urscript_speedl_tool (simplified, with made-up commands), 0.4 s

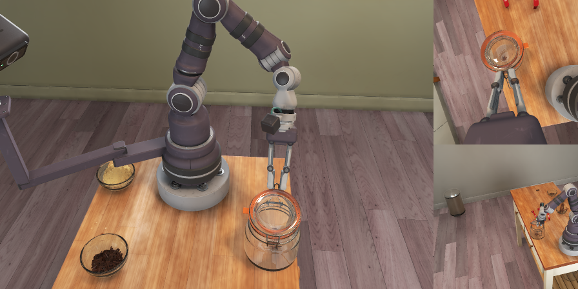R 106 503 520, -7 89 -44, -99 0 16, 10. Camera 647, -1 62 78, 100 2 0

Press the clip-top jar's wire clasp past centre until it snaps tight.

speedl(in_tool([-0.029, 0.001, 0.041, 0.00, 0.00, 0.00]), a=5)
rq_move(231)
